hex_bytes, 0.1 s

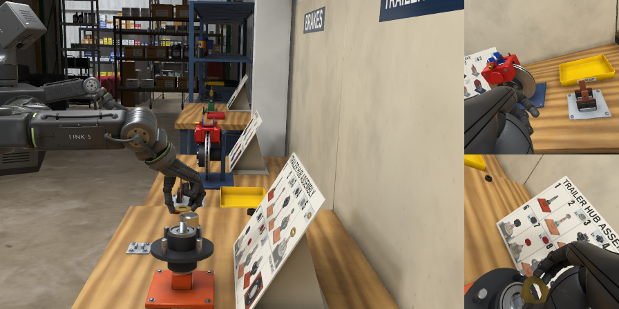R -96 335 1034, 1 100 2, 87 -2 50, 31, tips 13 16 105, 20 60 105, 5 60 105, -9 36 47, -18 35 43. L -425 326 1998, 16 94 -30, -89 1 -46, 37, tips 12 -5 95, 13 -73 96, 5 -36 62, -9 -34 55, -18 -33 49. Base. Camera 1368, 1 21 98, 100 -2 0

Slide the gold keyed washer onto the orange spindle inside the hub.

7FA7FA82D81A8167E6CA9800800800800800800800800800800800800800800800800800800800800800891800800800800800800800800800800800800800800800800800800
